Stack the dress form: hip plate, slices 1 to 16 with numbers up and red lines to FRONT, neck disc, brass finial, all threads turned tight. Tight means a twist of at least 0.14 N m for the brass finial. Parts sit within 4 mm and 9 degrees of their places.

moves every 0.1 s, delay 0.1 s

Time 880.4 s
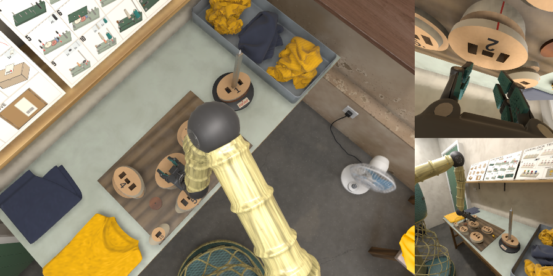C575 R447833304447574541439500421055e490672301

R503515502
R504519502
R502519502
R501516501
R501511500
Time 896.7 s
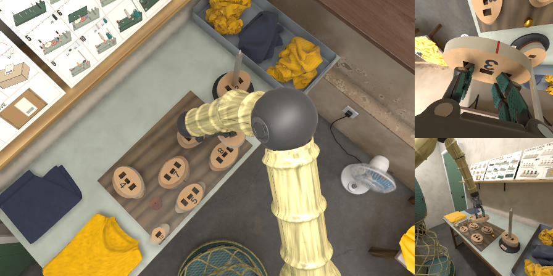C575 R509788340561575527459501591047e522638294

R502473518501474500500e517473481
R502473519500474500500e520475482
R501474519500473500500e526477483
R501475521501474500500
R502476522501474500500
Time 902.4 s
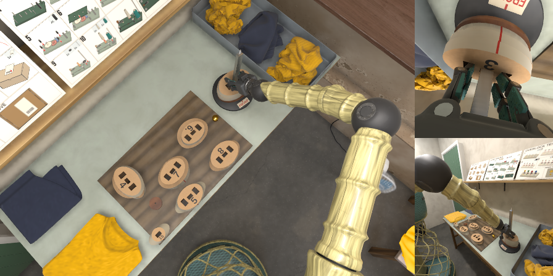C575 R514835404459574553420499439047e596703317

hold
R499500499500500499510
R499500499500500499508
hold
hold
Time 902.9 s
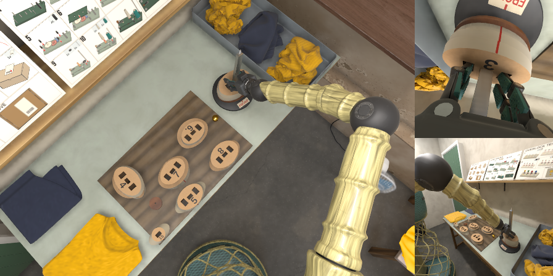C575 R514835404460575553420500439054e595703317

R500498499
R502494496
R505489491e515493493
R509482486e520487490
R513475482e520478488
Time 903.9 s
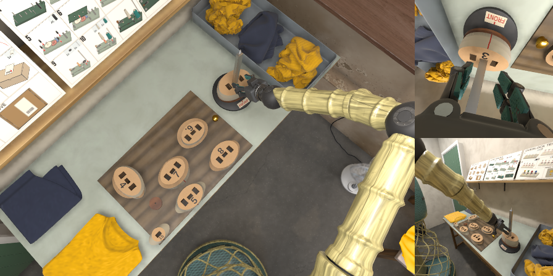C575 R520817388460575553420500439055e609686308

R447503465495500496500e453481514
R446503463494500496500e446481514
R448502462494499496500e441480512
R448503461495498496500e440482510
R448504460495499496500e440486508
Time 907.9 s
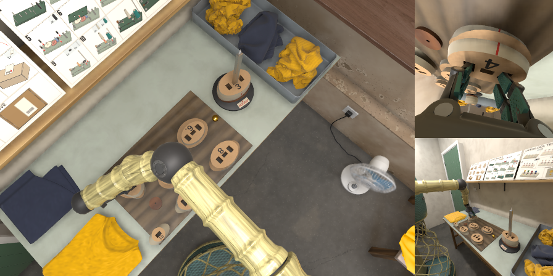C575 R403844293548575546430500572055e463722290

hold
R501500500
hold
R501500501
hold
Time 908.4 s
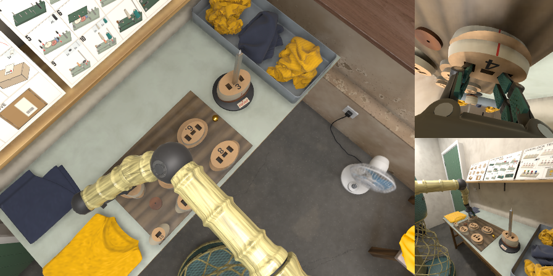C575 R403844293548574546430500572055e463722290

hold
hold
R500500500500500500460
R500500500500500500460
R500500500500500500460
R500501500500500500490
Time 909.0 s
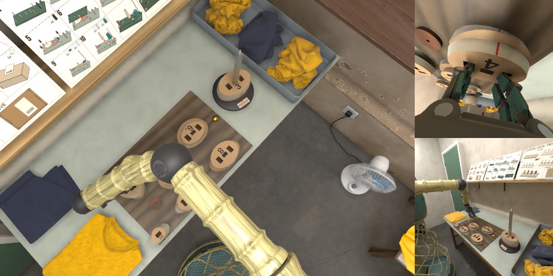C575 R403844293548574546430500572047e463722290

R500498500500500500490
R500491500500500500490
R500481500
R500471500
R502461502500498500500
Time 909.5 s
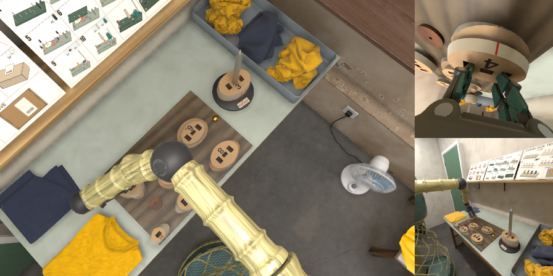C575 R403840293548574546430500572047e463718291

R506451505500495500500
R514447511500490500500
R525450519500483499500
R534457527500479499500
R539465532500476500500
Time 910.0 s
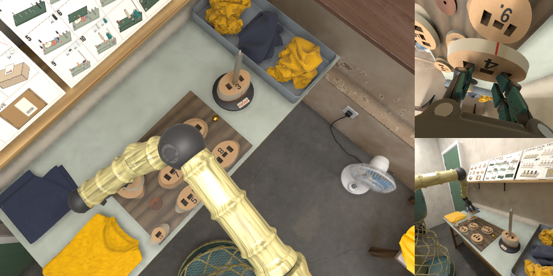C575 R409816298539574554419500559047e474694297

R542470534500475500500
R543471534500475499500
R543471534500475499500e567461515
R544472534500475499500e573464513
R544472534500475499500e577466509
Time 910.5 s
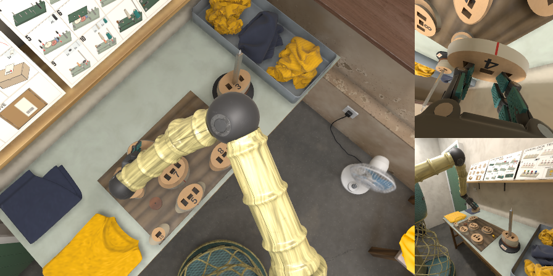C575 R431798316510574566401500515047e505669307

R543471534500476500500
R544472534500477500500
R545472534500477500500
R544472533500478500500
R544472533500479499500e582484483
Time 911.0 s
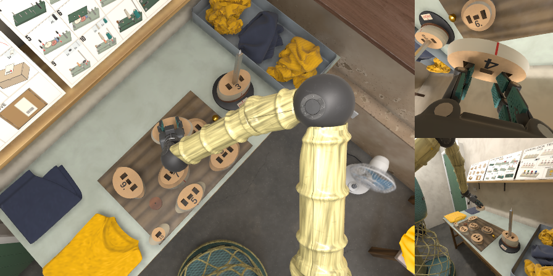C575 R453785333483575564404500474047e550653308

R544472533501480499500e575485478
R544472534501482500500
R544472534500486500500
R544472533499491499500
R542473536500497499500
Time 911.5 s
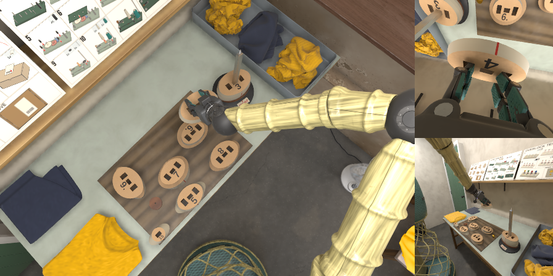C575 R480768354458574552422500438047e587643296

R540477539500502499500e500474478
R539482543500504499500e489478485
R536487548500504499500
R532491552500503499500
R528495553500503499500
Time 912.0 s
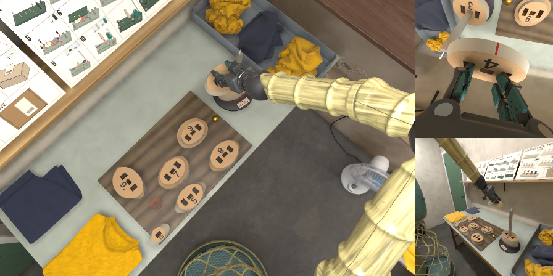C575 R502757377458575552422499438047e585629285

R523498549
R518500542
R514503532
R509505520
R504505511
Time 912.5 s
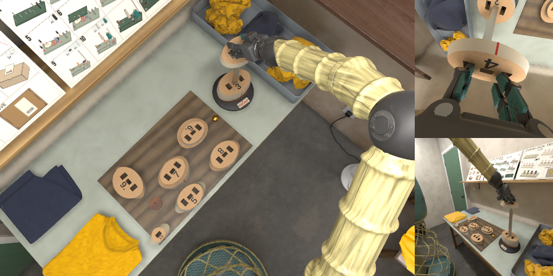C575 R514756402460575552420500440047e569630290

hold
R500500500501500500500
hold
R499499499
hold
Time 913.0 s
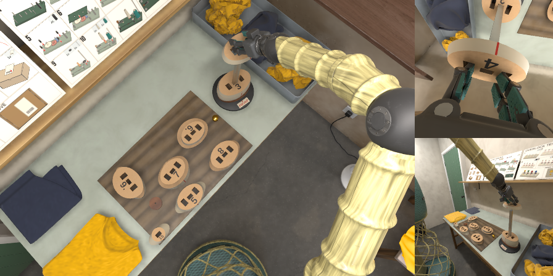C575 R515758405460575553420500440047e570632292

hold
R497499498
R497498498
hold
R500499499
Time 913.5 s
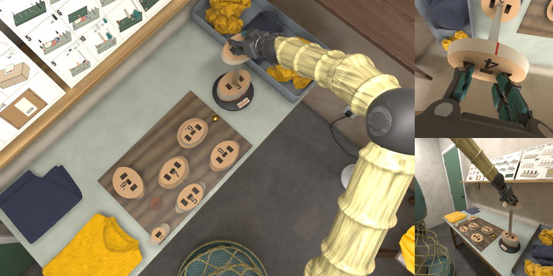C575 R514757404460575553420500440047e570632292

hold
hold
R499506500
R498513500
R499517501
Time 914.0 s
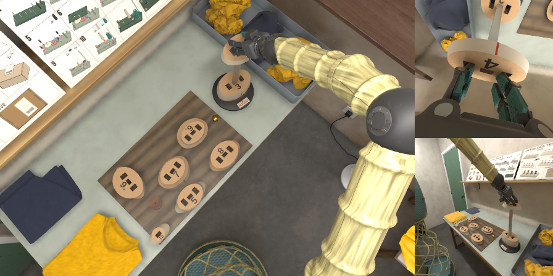C575 R514759404460575553420500440047e570633292

R501516501
R500513499
R500510499
R499511499
R499514499
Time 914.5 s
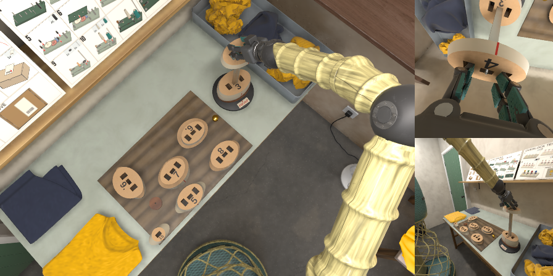C575 R514767405460575553420500440047e576639296

R500523499
R500532499
R499542499
R499548500
R499551499e533556518
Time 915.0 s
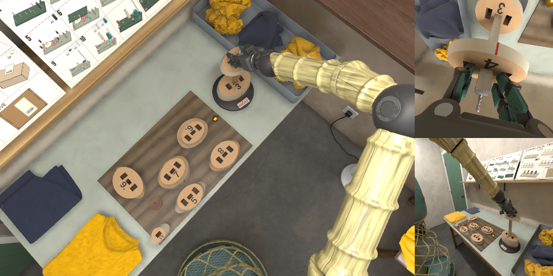C575 R514784405460575553420501440047e584653303

R499551499
R500552499
R499552499
R500550499
R501546499
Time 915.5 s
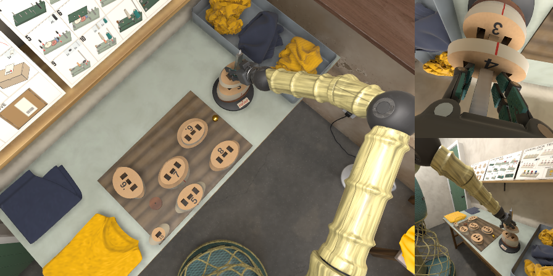C575 R513810405460575553421500439047e596682312

R500538499
R500529498
R500518498e507524501
R499510498e507515499
R499504499e501508501
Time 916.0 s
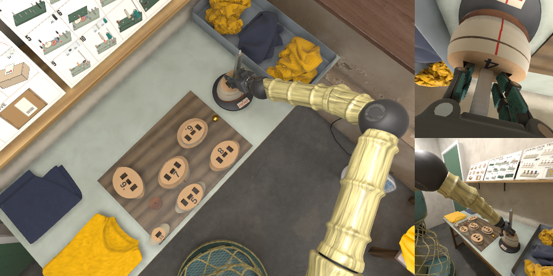C575 R514830404460575553421500439047e600702315

Re499503501
hold
hold
R499501499501500499510
R499501499501500499508
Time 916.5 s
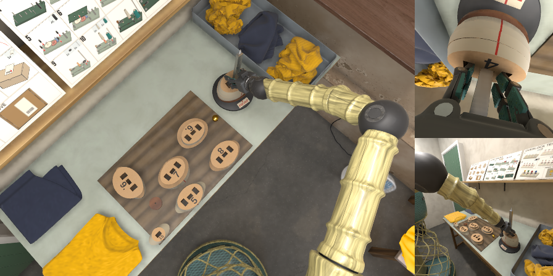C575 R513830404459574553421499439047e601703315

hold
hold
R499499499
R502494496
R505488492
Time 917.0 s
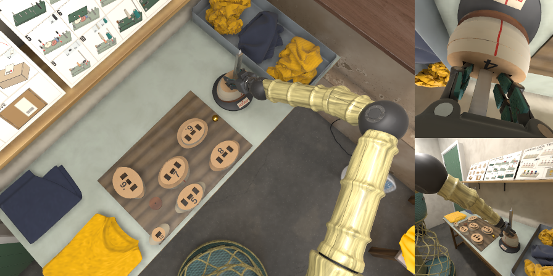C575 R513830404460574553421500439055e601704315

R509482486
R513476482
R516468477
R517464472499500500500
R504473462497500499500
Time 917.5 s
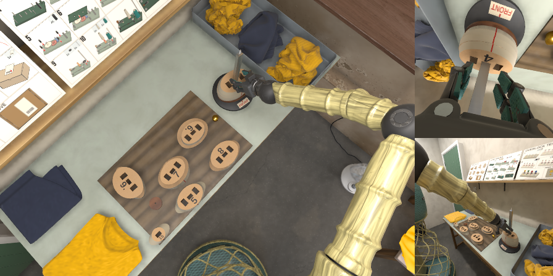C575 R519819396460574553421501439055e611694309

R486487453496500497500
R473500449495499496500e493485500
R468507447494499495500e484490506
R469510446493499495500e478489509
R470510445493499495500e473491511
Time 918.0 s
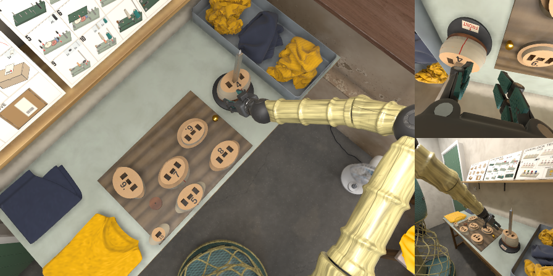C575 R511814368464581547421500439055e612684305

R470510444494499496500e475495511
R470510443495498496500e477500511
R470509444496496497500e482506510
R472509444498495499500e485513510
R473509444501495501500e489520510
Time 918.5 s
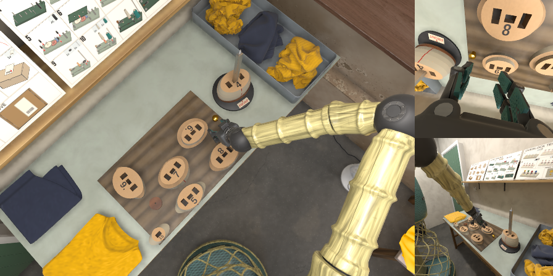C575 R496819338468587538424501435055e601683311

R472509444502495503500e490527511
R472510445503495504500e490535511
R472509446505496505500
R472509445506496506500
R472508445506496507500e475542513
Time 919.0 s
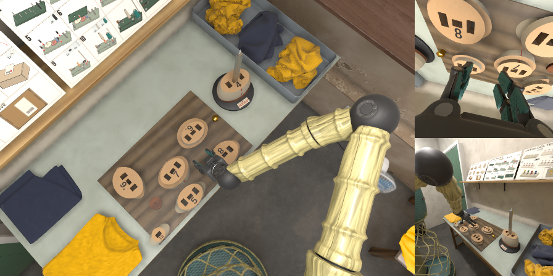C575 R481824307460582541429501429055e593698317

R473510444505497506500e469545513
R474512446504498505500
R478519456503499504500e460544509
R483525469e469543504
R491526482501499501500e480533501
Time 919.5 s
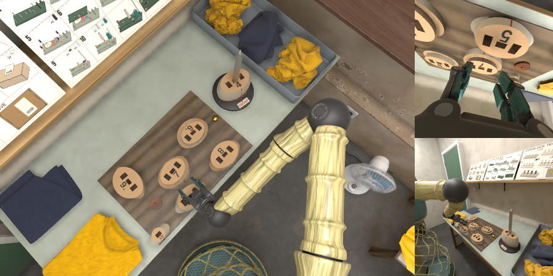C575 R469830282452575545432500427055e573721323

R497521492
R499511498
R500504499
hold
R500500500
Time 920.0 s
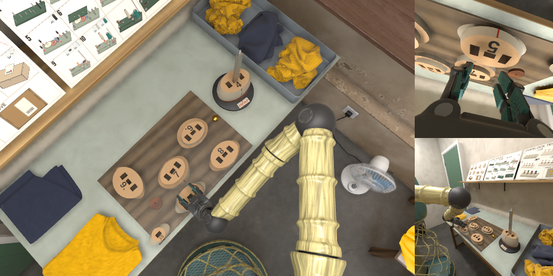C575 R467838277451574545432500426055e567732324

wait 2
R500500500
R501500501
hold
R501500500
hold
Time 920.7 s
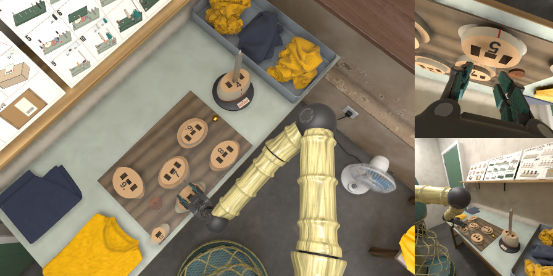C575 R467839277451575545432500426055e567731324

hold
R499508499
R499516499
R499518499
R500516500e500514498
R500514499
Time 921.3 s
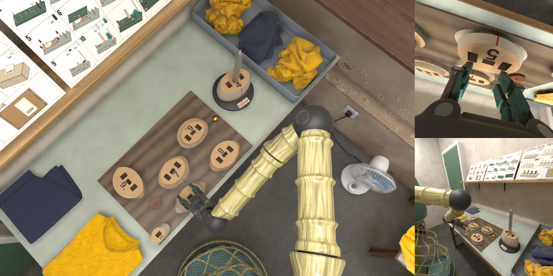C575 R467843277451575545432500426055e565735323

R500511500
R500507500
R500502499500499500500
hold
hold
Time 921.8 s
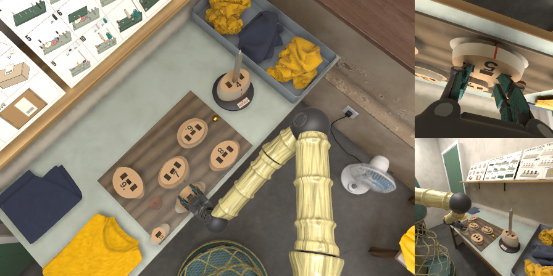C575 R467849277451575545433500426055e565739323

R499500500500500500460
R499500500500500500460
R499499500500500500460
R500499500500500500490
R500499500500500500490
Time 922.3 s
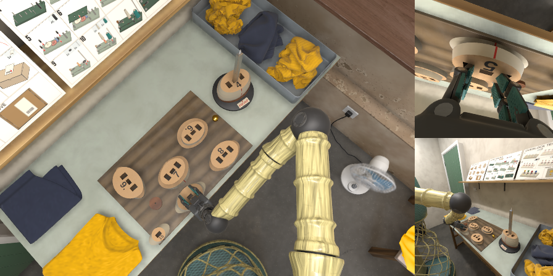C575 R467849277451575545433500426047e565739323

R500494499500500500490
R499486499
R499476500
R500467501e509477502
R503456505500499500500e517465501
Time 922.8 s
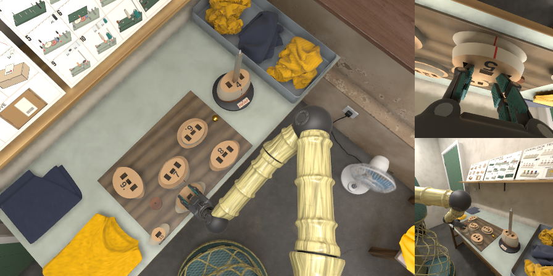C575 R467843277450574545433500426046e566734323

R506449511500498500500e525452500
R511449519500496500500
R516453527500494500500e550442488
R518459532500492500500e555447481
R519465534500491499500e554452477
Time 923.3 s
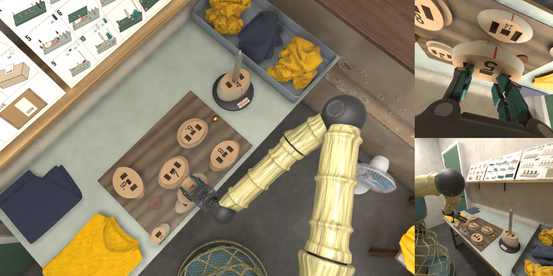C575 R472818285448574542438500422046e583709321

R519469534500491499500e551458474
R517470532500492500500e548466473
R517472530500492500500e540468473
R517472530500493499500e530464474
R517472530500494499500e521460475
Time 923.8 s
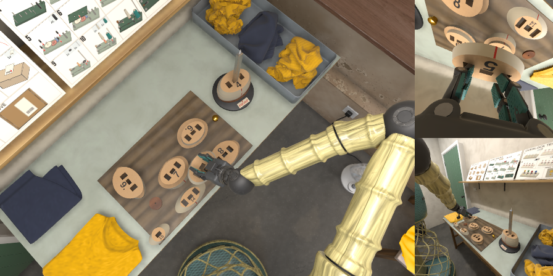C575 R481800303441574532451500413046e610687307

R516473529500495499500e511456477
R516472530500496499500
R517470532500497499500
R519468535500500499500
R521465539500505499500
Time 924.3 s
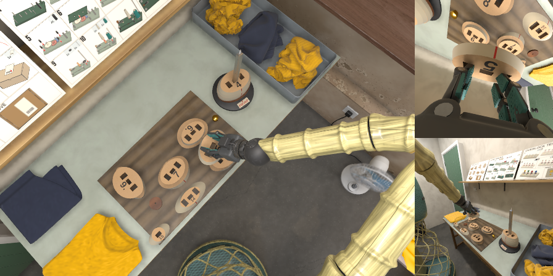C575 R491785319438574526460499408046e617663294

R522464543500510499500
R522466546501514499500
R520469549501516499500
R519472552500517499500
R518476554500517499500
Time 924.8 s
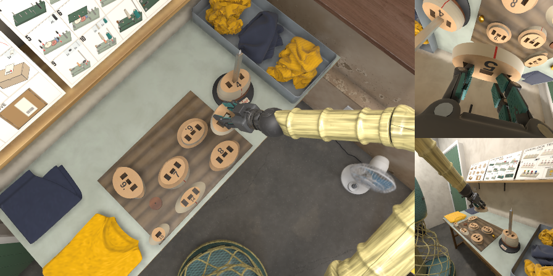C575 R502768341443574536446500416046e611640281

R516480555501515499500
R514485557501512500500
R512490559500510500500
R510493560500509499500
R508497559501507499500
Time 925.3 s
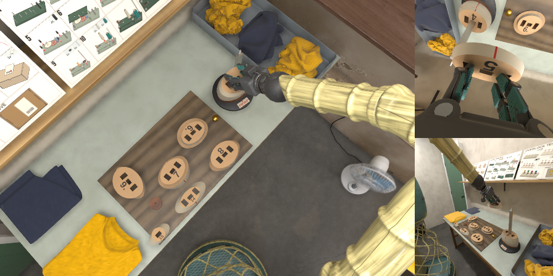C575 R511756375455574550425499434046e593629281

R505499553501504500500e459505519
R504500545e463507517
R503502534e474509515
R502506521501501499500e489510512
R501506511e498508508
